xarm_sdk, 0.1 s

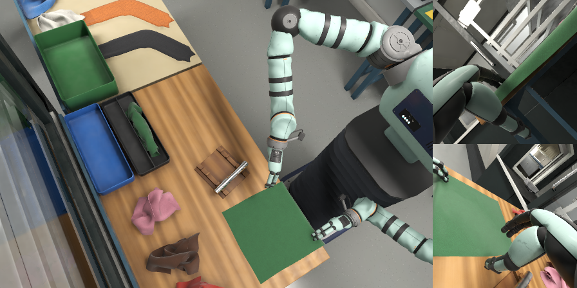R 449 -131 898, 14 16 -98, 64 74 22, 51, tips 13 9 105, 17 72 106, 4 73 105. L 366 107 773, 77 -1 -64, -64 1 -77, 80, tips 13 7 104, 18 -86 105, 3 -86 105. Base. Camera 854 39 1938, -27 -31 -91, -86 50 8
right.set_servo_cartesian([448.7, -130.5, 898.2, 167.5, 0.0, 139.0])
right.set_gripper_position(541)
right.move_thumb(12.9, 8.9, 105.1)
right.move_index(17.5, 72.4, 105.7)
right.move_middle(3.5, 73.1, 105.3)
left.set_servo_cartesian([366.2, 106.9, 773.1, -129.6, 0.2, -90.8])
left.set_gripper_position(848)
left.move_thumb(12.5, 6.7, 104.4)
left.move_index(18.2, -86.2, 104.7)
left.move_middle(3.5, -86.5, 105.3)
base.move(0.0, 0.0, 0.0)

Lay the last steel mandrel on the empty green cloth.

right.set_servo_cartesian([462.8, -140.7, 898.8, 169.8, -0.3, 147.2])
right.set_gripper_position(518)
right.move_thumb(12.8, 9.1, 105.1)
right.move_index(17.5, 71.1, 105.7)
right.move_middle(3.5, 71.4, 105.3)
left.set_servo_cartesian([366.8, 107.4, 770.8, -130.1, 0.1, -90.8])
left.set_gripper_position(810)
left.move_thumb(12.6, 6.0, 104.6)
left.move_index(17.3, -85.0, 105.3)
left.move_middle(3.4, -80.8, 106.0)
base.move(0.0, 0.2, 0.0)
